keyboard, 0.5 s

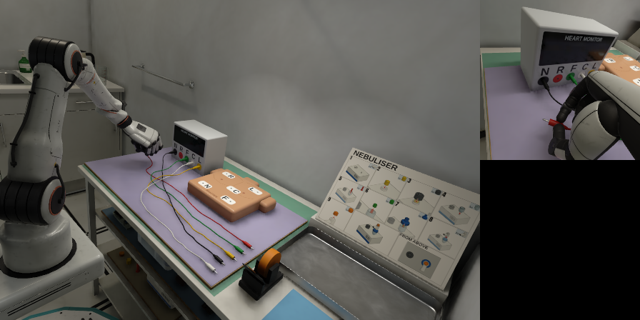R -346 565 1227, 1 94 34, 100 -3 4, 0, tips 24 51 155, 26 77 157, 9 64 92, -14 60 82, -30 59 74. Base. Camera 1424, 7 39 92, 99 -16 0

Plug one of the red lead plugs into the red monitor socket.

> d38 f1 s8 e20 j2
